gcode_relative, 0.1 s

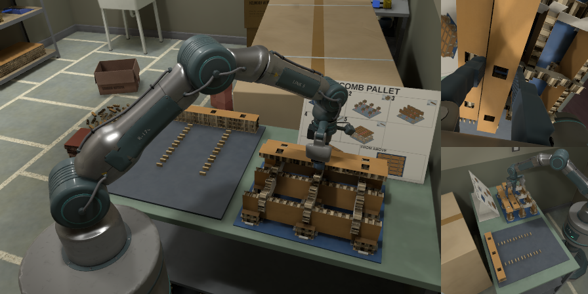R 434 -551 143, 3 -1 -100, -99 16 -3, 52. Base. Camera -500 -481 872, 79 20 -58, 22 -98 -5

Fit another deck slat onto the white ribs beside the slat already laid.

G91 G1 X0.0 Y0.0 Z-2.6 A0.0 B0.0 C0.0 S45.9
